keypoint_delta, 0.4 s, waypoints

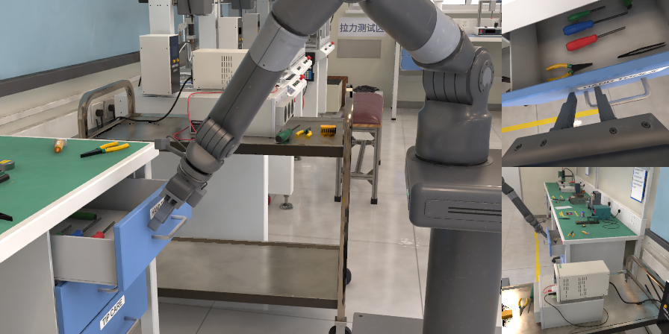R -192 439 1179, -57 81 12, 21 0 98, 35. Camera 520, 0 27 96, 100 0 0

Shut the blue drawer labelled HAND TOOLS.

R417505520490492497492492506
